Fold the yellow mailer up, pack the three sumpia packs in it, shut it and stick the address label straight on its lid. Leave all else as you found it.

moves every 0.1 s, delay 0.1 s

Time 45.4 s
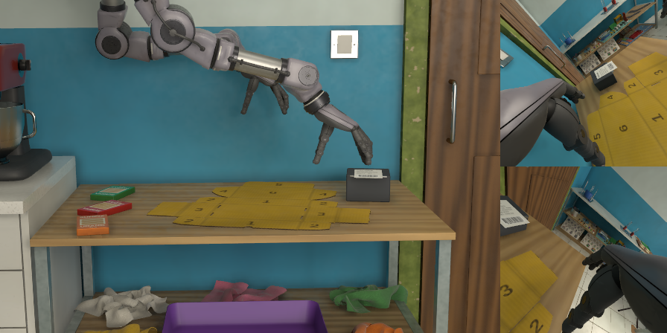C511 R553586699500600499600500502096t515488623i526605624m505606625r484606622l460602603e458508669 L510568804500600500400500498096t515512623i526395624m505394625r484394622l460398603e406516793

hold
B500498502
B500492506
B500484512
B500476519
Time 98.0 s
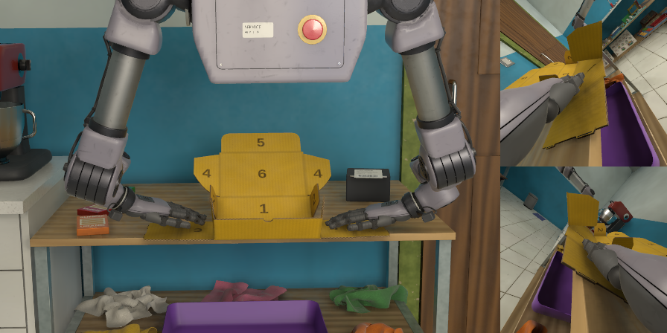C511 R569640695466593512408464516029t556604574i530643597m505653603r480644598l456622585e594573616 L447634692523594524409529472030t555396574i530357597m505344600r480355597l456378585e426575598

Ri498487512m500488511 L494507496492506497500
Rm500489511 L497512498
L498514497
R498510496 L498513498
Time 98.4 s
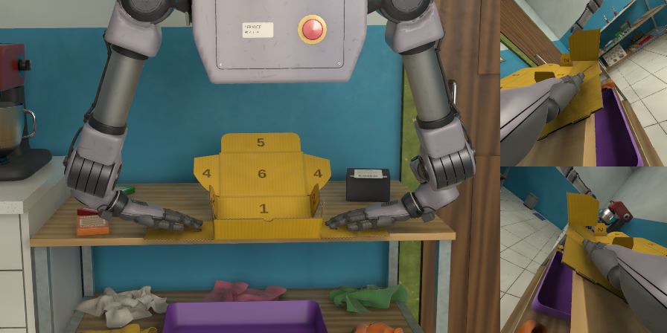C511 R569640695466593512408464516029t556604574i530643597m505653602r480644598l456622585e594573616 L445637691528595513408530476031t555396574i530357597m505344600r480355597l456378585e424573607

R497502496 L497511498m500501502
R495493497 L497512497i500501502m500502502
R496487497i498489510 L497510497t499500500i499504506
R499482498499500495500i499491508m500495504 L497509497i499505507m500504505r500503504
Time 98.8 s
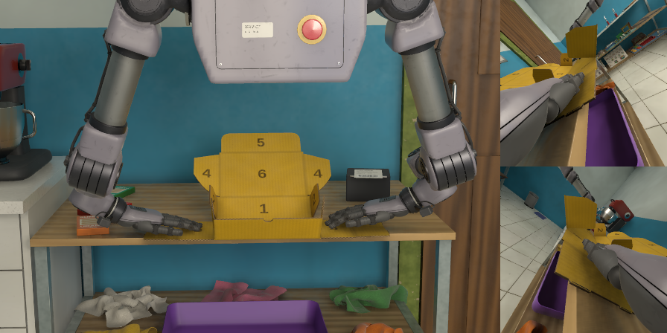C511 R568637695468594511407467517022t556604574i529635605m505646610r480644598l456622585e594573614 L445641691530594514409533476033t555396574i531353592m505342596r480353594l456378585e424573609

R504472500499503502500i499496503m500499500 Lt499500501i499506507m500505506
R507463502499506509500i501506496m500508492 Li499507508m500506507
R510461502499507512500i501510491m500509491 Li499507509
R509463502500506512500i501510491m500508492 Li499507508m500507508
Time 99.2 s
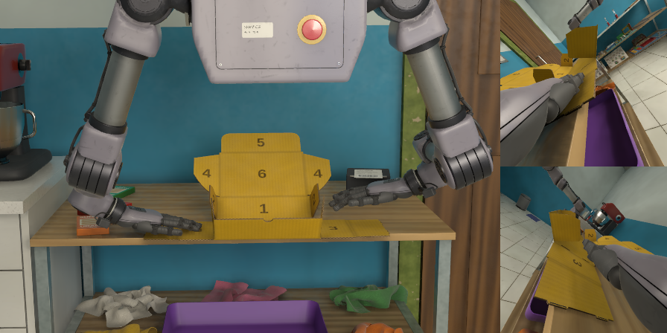C511 R570624696463592512411461522022t556604574i529633607m505647608r480644598l456622585e600572610 L445641691531594513409534476033t555396574i531353592m505343597r480353595l456378585e424573609

R506476501500504508500i501506494m500505496 Lt500500501i499507509
Ri501505494 Lt501500501i499509510r500504504
Lm500507508
Lt502501500i499509510r501505505
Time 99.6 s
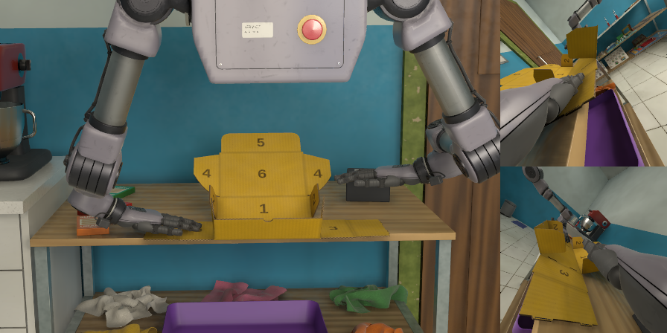C511 R571615696455588514416453527029t556604574i530642598m505654602r480644598l456622585e609568607 L445641691532594514409534476032t555396575i531354593m505344598r480354595l456378585e424573609

Lt501500500i499510510m500508509r501506506
hold
Li499511511m500508509r501506506
R500501500 Li499509510m500508509r501506506
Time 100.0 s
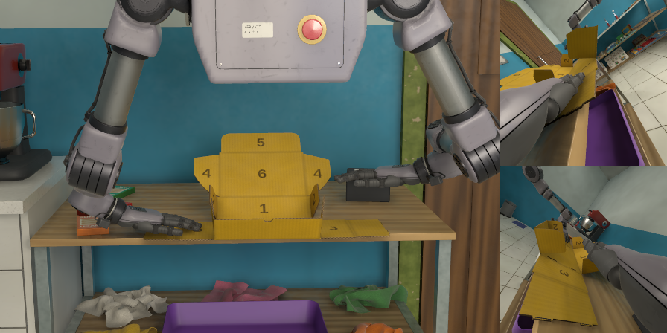C511 R571615696455588514416453527030t556604574i530643597m505654602r480644598l456622585e609568608 L445641691532594514409534477032t556396574i531354593m505344598r480355596l456378585e424573609

Lt501501500i499509510m500509510r501505505
Li499510511
Lm500509510r501504505
Lt500500501i499511512m500510511
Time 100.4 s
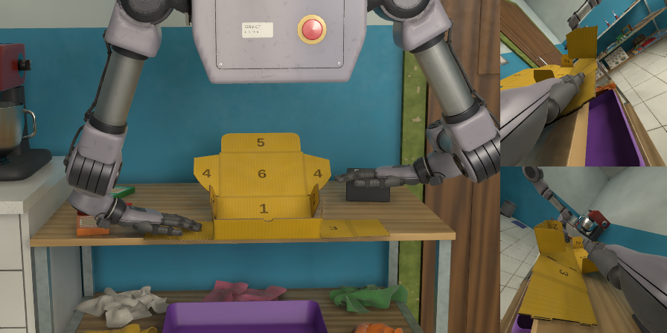C511 R572615697455588514416453527030t556604574i530643597m505654602r480644598l456622585e608568608 L445640691532594514409534477032t556397574i531355594m505344599r480355596l456378585e424573609

R494499500496499501500
R485495502490498504500 Li498512513m500511512r501506507
R478493504486497506500 Lt501500500i498513513m500511512r501506507
R476493504485496507500 Li498513514m500512513
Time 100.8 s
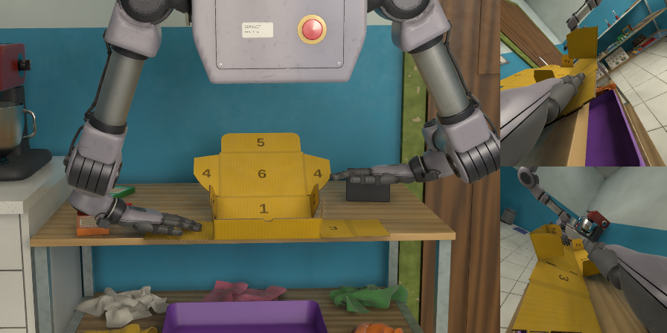C511 R567614697451587505417452529030t556604574i530643597m505654602r480644598l456622585e606569611 L445640691532594514409535477032t556396575i531355595m505345600r480355597l456378585e424573609

R476493504485496507500 Lt502500499i498513514
R476493504485496507500 Lt500499499i498514514m500512513
R476494504485496507500 Lt501500499m500512512
R476494504484496507500 Lt501500500m500513512
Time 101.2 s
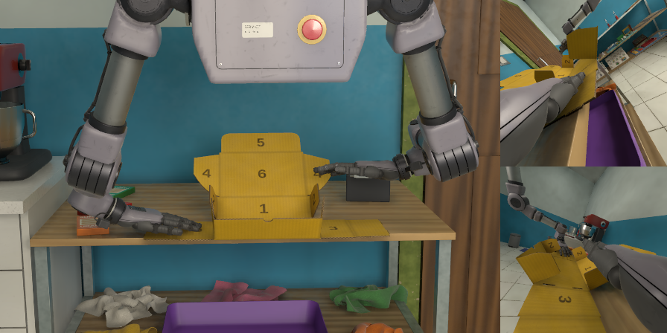C511 R557610699442580482421451535030t556604574i530643597m505654602r480644598l456622585e597570621 L445640691533593515409535477031t557396574i530356596m505345601r480356598l456378585e424573609

R476494504484497507500 Lt499500500
R476494504485497507500 Lm500512512
R476495504485497507500 Lm500512512r501504505
R478496504485497506500 Li498513512r501504504
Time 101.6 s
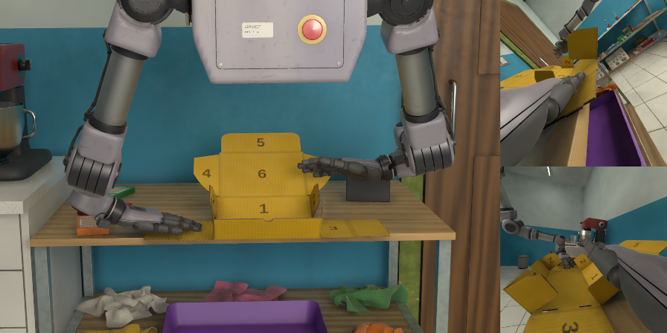C511 R546607700436566462424451543030t556604574i530643597m505654602r480644598l456622585e588569632 L446640691533593515409535477031t557397574i530356596m505346601r480356598l456378585e424573609

R482498504484497504500 Lt497499501
R489501506483498502500 Lt500500501m500513513r501505505
R494505504484500500500 Li498514513r501504504
R497509499485500499500
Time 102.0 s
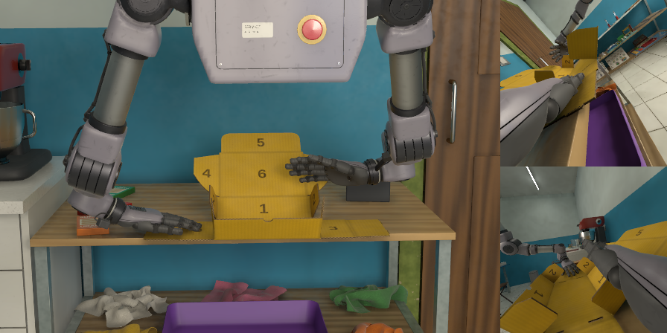C511 R540606702434551445425459552030t556604574i530643597m505654602r480644598l456622585e581565642 L446640691533593515409535477030t555396575i530356596m505346601r480356598l456378585e424573609

R498511493492500500500 Lt501500500
R498510490505500500500 Lt501500500i498515514m500514513r501503504
R499510486515500500500 Lt501500500r500503503
R498511484517500501500
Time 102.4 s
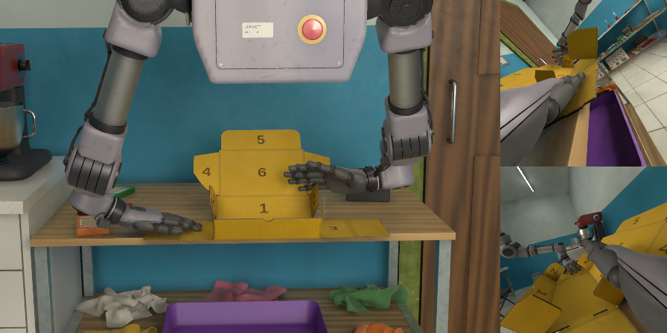C511 R539610700434550444425461553030t556604574i530643597m505654602r480644598l456623584e580565644 L446640691533593515409536477030t557396575i530356596m505346601r480356599l456378585e424573609

R498512483517500501500 Lt501500500
R498513485517500500500l500499502 Lt499500500m500514513
R498514486517500500500 Lr500502503
R498514487516500501500l501498503 Lt499499500
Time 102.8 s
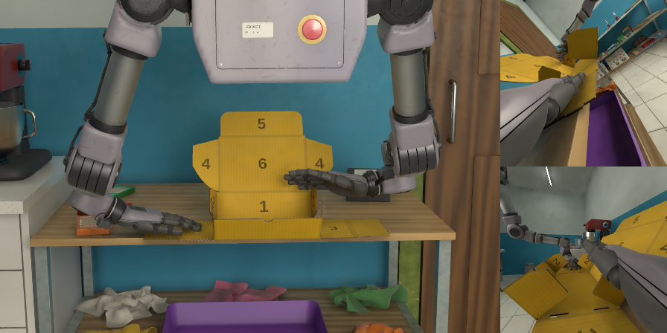C511 R538614695434563459425447540030t556604574i530643597m505654602r480644598l455624583e581570634 L446640691533593515409536477030t556397575i530356596m505346601r480356598l456378585e424573609

R498516486516500501500l500498502 Lm500514514r500502502
R498517487516500501500 Li498516515r500502502
R498515489511500500500 Lt501500500
R499509492501500500500l501497503 Lt499500500
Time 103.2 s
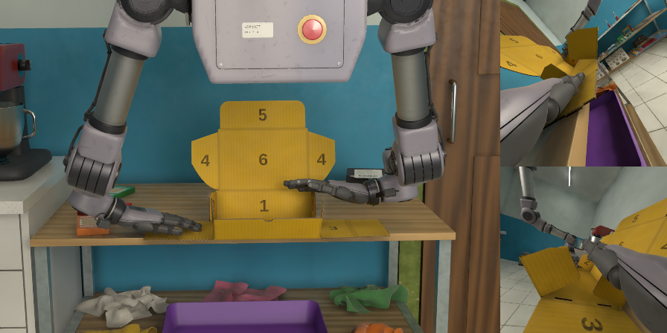C511 R538620692433570475426438527030t556604574i530643597m505654602r480644598l455623584e582573626 L446640691533593515409536477030t556396574i530356596m505346601r480356598l456378585e424573609

R499505493494500500500 Lt499500500
R500505493492500499500 Lt501500500
R500506492491500499500l501497504 Lt499499500r500502502
R500507492490500499500l501495506 Lr500502501
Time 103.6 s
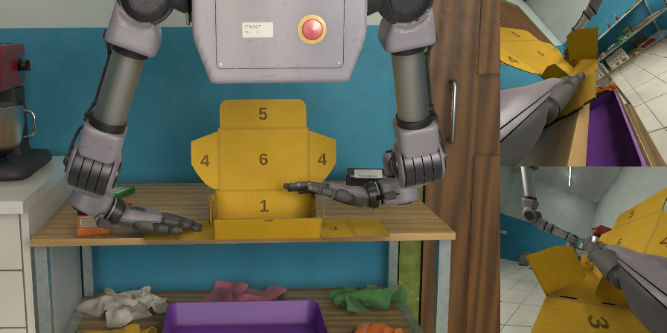C511 R538621690433570475426438527030t556604574i530643597m505654602r480644598l455623583e582574624 L446640691533593515409536477030t556396574i530356596m505346602r480356598l456378585e424573609

R500508493491500499500l501494507 Lt501500500i498517515
Lt498500500r500501501
Rl501495507 Lt499500500
Rl501495507 Lt496499500m500514513
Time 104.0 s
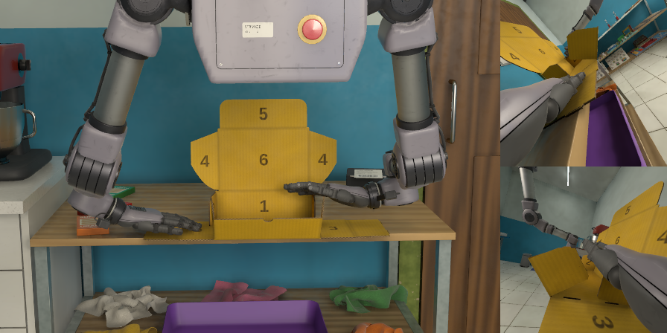C511 R538621688433569472426439528030t556604574i530643597m505654602r480644598l455623583e582574623 L446640691533593515409536477030t557397574i530356596m505346602r480356598l456378585e424573609

R499508497492501499500 Lt493497500i498517515r500502502
Lt500499500m500515513r500501502
R500508497l502493508 Lt498499500
R500508497l502493509 Lt501500500i498517515r500501501
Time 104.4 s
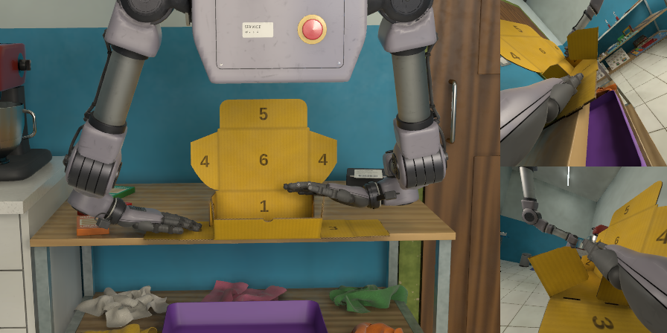C511 R537621688433569473426439528030t556604574i530643597m505654602r480644598l455624582e582574623 L446640691533593515410536477028t553395574i530357597m505347602r480356598l456378585e424573609

Rl502492509 L496506496t502501500m500515514r500501500
L498497497t502501500
L498488497m500515513
L497482497i498514512r500499499
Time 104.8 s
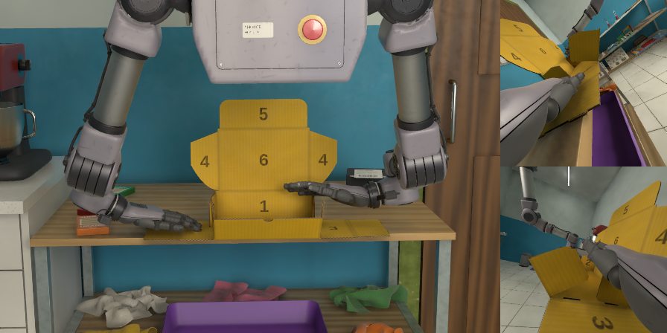C511 R538621688433569473426439528030t556604574i530643597m505654602r480644598l456622586e582574622 L446638691531594514409534477024t555396574i530362603m505352607r480357599l456378585e424573608

L493483486501502504500t501501500i499507506m500510508
L488491467508506502500t501500500i500499499m500497498r500499499
L488498453513508500500i501488490m500490492
L492501450515508499500i502487488m500487489
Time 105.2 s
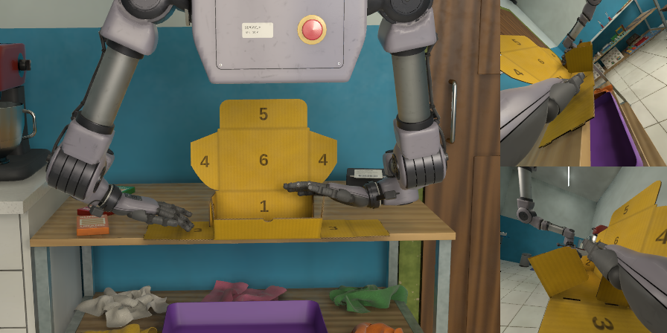C511 R537621688433569473426439528030t556604574i530643597m505654602r480644598l456621586e582574622 L442632681529594519407532484016t556396574i529371610m505360614r480356598l456378585e418572598

L500501457515507499500t499500500i501489490m500490491
Rl501495506 L507501464516507499500t501500500i501494494m500494494
L512501469517507499500t499500500
L514501469517506499500
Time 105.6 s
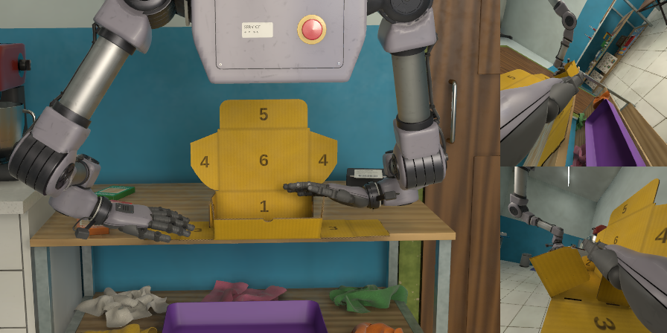C511 R537621688433569473426439528030t556604574i530643597m505654602r480644598l456622585e582574622 L443632664533587538406535503029t556396574i530357597m505348603r480356597l456378585e408565579

Rl501495506 L519502471517506499500t499500500
Rl501494507 L528504476516505498500
L539506486514504498500
Rl502492508 L548509495511502499500
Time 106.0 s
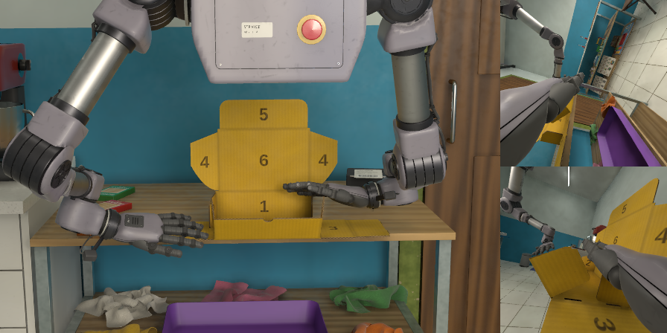C511 R537621688433569473426439528030t556604574i530643597m505654602r480644598l455623584e582574622 L454633653539574555408534518029t555396574i530357597m505347602r480356597l456378585e410562566

Rl502493507 L551509502508501499500
Rl502493507 L551509503507501499500
Rl501495505 L551509503507501499500
L552509503508501499500
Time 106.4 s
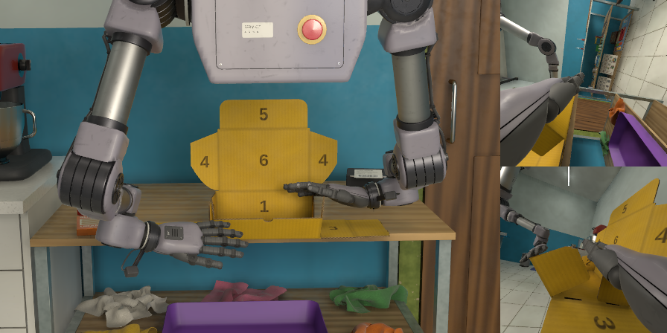C511 R537621688433569473426439528030t556604574i530643597m505654602r480644598l456621586e582574622 L476636654541565564409533525029t555396574i530357597m505347602r480356597l456378585e432570562

L550508505507501499500
L548509509507501499500
Rl501494506 L536505517505500500500
L516497526502500500500
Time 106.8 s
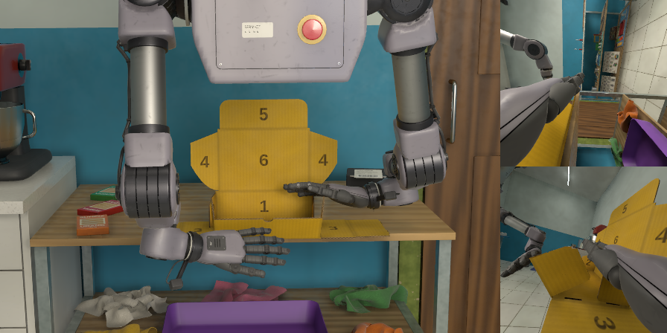C511 R537621688433569473426439528030t556604574i530643597m505654602r480644598l456621586e582574622 L498640657542557570410531529029t555396574i530357597m505347602r480356597l456378585e456574564

L502488527
Rl501495506 L498480521
L499478516
L499480518l500500501
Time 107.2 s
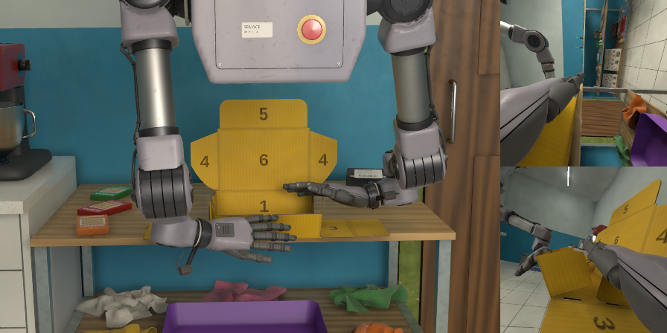C511 R537621688433569473426439528030t556604574i530643597m505654602r480644598l456621586e582574623 L500634667542557571409530530029t555396574i530357597m505347602r480356597l456378585e462576570

Rl501495506 L499483523
Rl501496505 L498487526
L499492521
Lr500501501l500499498
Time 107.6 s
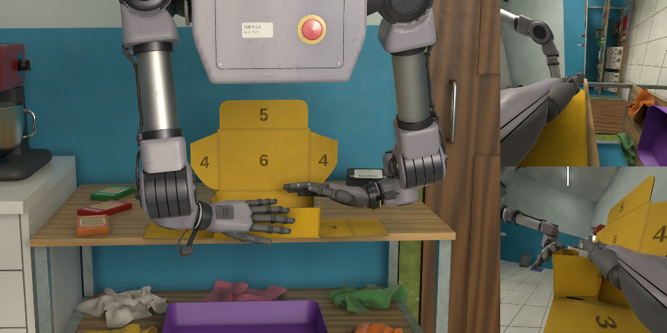C511 R537621688433569473426439528030t556604574i530643597m505654602r480644598l456623585e582574623 L500627677542556571410530530029t555396574i530357597m505347602r480356597l456378586e462577576

L500500501
Lr500501502
Ll500499498
Lr500500501
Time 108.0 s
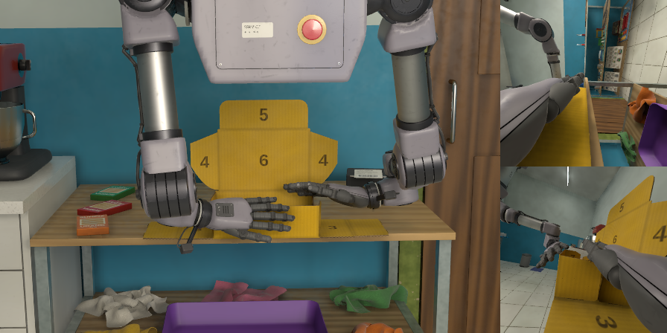C511 R537621688433569473426439529030t556604574i530643597m505654602r480644598l456623584e582574623 L500627678542557571410531530029t555396574i530357597m505347602r480356598l456379587e462578578

Rl501494507 Lr500499500
R500509500497500500500 Lr500499499
R500511502500500500500 Lr500502502l500498498
R500511504502501499500l501495506 Lr500500499
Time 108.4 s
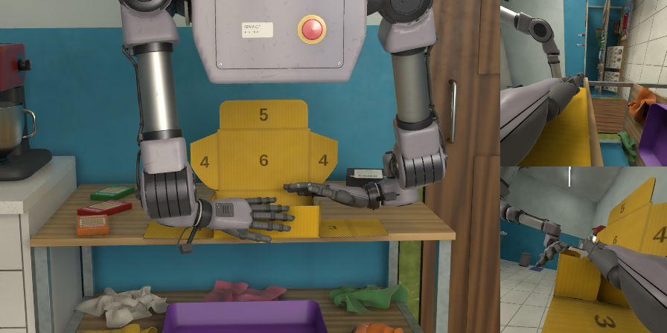C511 R537621688433569474426438527030t556604574i530643597m505654602r480644598l456623585e582574623 L500627678542556571410531530029t555396574i530357597m505347602r480355598l456380588e462578578

R500511504502501499500 L497500498l500498497
R500511504503500500500 L484500486r500498496
R500510504502500500500l501494506 L468501473498499500500r500497496l500499498
R499508502499501499500 L459503470494495499500r500501500l500498498
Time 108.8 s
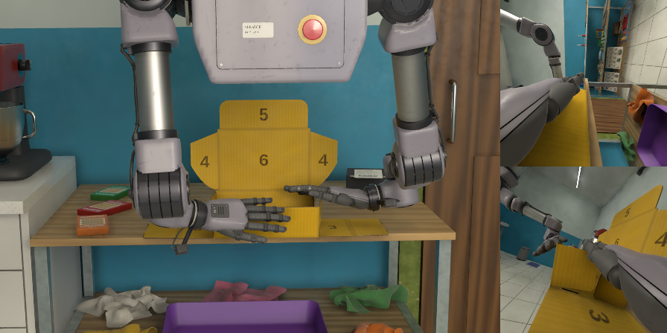C511 R538623691432572484426435518030t556604574i530643597m505654602r480644598l456622585e582574624 L495627674542557571409531529029t555396574i530357597m505347602r480358601l456379587e459578576

R499507500t499501500l501496504 L456505475491492498500
Rl501496504 L456506479490491498500r500497496
Rl501496504 L455506480489490498500l500498498
Rt501500500l501496504 L454506480488489498500
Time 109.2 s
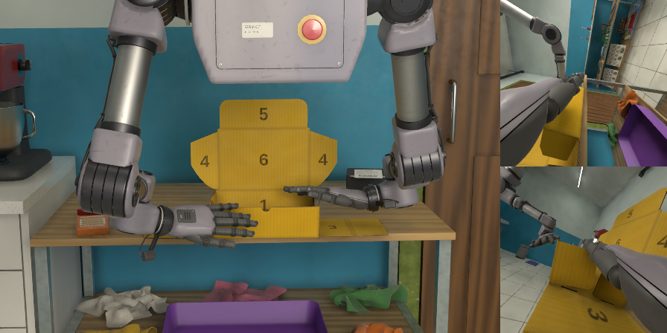C511 R537624692433573486426435517029t555604574i530643597m505654602r480644598l456620587e582574625 L476629664536565567408536514029t555396574i530357597m505347602r480360603l456377585e439573565

L454506481488489498500
Rt501499500l501498503 L455506481488490497500
L454507480487489497500
R500506499496500500500t500500501 L457507482487486496500
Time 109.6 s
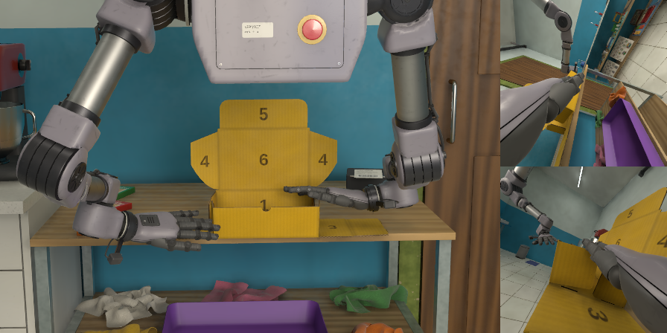C511 R537624692433573486426435517030t557603574i530643597m505654602r480644598l456622586e582574625 L455632655528576558409540491029t555396574i530357597m505347602r480359602l456377585e417563559

Rt498501501l501496504 L462508485486483495500
Rt499500501 L468509488486480493500
L475509490488479492500
Rt499500500 L478509491488479492500
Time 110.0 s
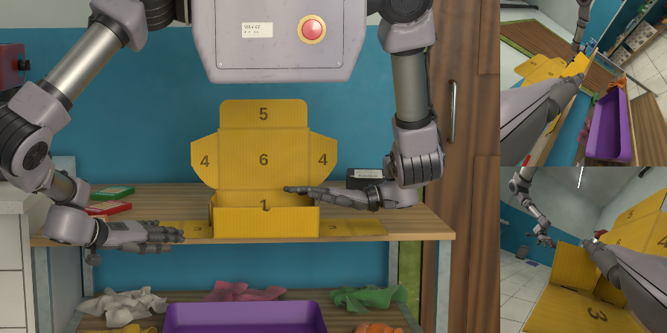C511 R537624692432572486426434517029t555604575i530643597m505654602r480644598l456621586e582574625 L439636649521585547420543459029t555396574i530357597m505347602r480359602l456377585e403552557

Rt501500500 L479509492488480492500
L487505495493488496500
Rl501498503 L496502498498496499500
Rt502499499
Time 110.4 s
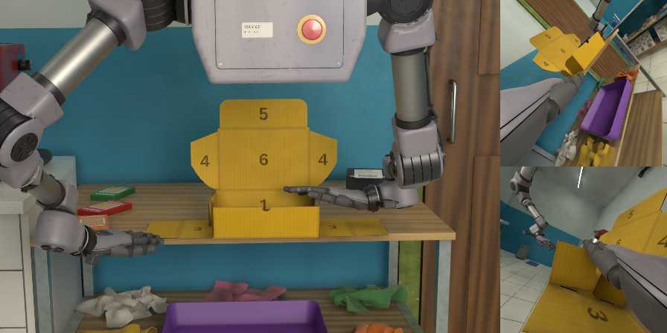C511 R537624692432572485426435517029t554604575i530643597m505654602r480644598l456621586e582574625 L432639646519590540436542436029t555396574i530357597m505347602r480358602l456377585e400548556

Rl501497504
hold
Rt503499500
Rt505498500
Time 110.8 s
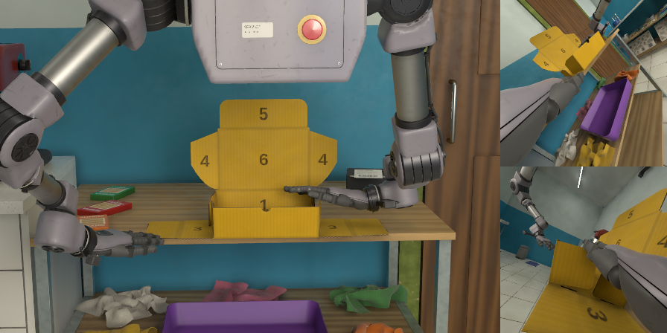C511 R537624692432572486426435517029t555604574i530643597m505654602r480644598l456622585e582574625 L432639646519590540436542436029t555396574i530357597m505347602r480358602l456377585e400548556

Rl501496505 L499500500
hold
Rt504499501
Rt502499501
